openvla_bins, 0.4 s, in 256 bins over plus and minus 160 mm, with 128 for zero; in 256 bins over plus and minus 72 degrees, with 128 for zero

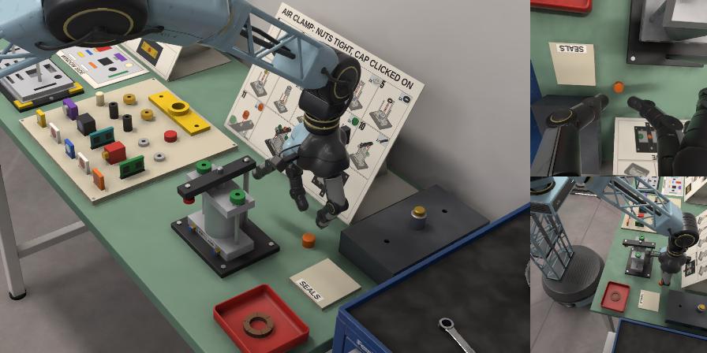R 85 57 1433, -5 80 60, -60 -50 63, 31, tips 0 -29 176, 30 125 156, 0 25 178, -30 124 157. Base. Camera 981, 4 -80 -60

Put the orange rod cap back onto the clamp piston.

127 145 141 128 128 128 51 128 128 128 128 128 128 128 128 128 128 128 128 128 128 128
